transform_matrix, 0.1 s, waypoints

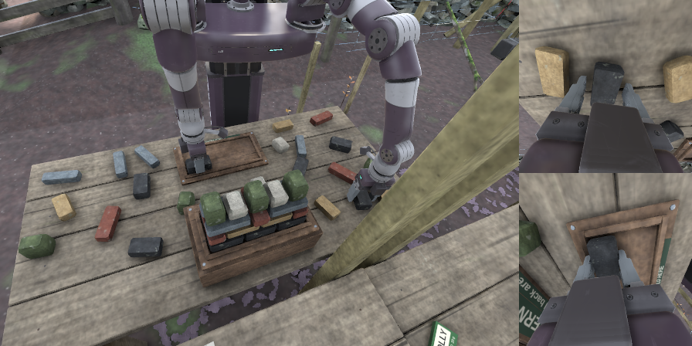R 310 -203 835, 0 0 -100, -99 -14 0, 46. L 527 309 823, -1 0 -100, -15 -99 0, 68. Base. Camera 878 -183 1513, -58 20 -79, 23 97 8
right matrix: 0.136 -0.991 0.003 0.310 -0.991 -0.136 0.002 -0.203 -0.002 -0.003 -1.000 0.835; gripper: 0.046
left matrix: 0.988 -0.155 -0.009 0.527 -0.155 -0.988 0.000 0.309 -0.008 0.002 -1.000 0.823; gripper: 0.068
base: 0.000 0.000 0.000

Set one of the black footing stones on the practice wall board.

right matrix: 0.145 -0.989 -0.004 0.310 -0.989 -0.145 -0.001 -0.203 0.000 0.004 -1.000 0.836; gripper: 0.047
left matrix: 0.988 -0.153 -0.009 0.527 -0.153 -0.988 -0.001 0.309 -0.008 0.002 -1.000 0.823; gripper: 0.038
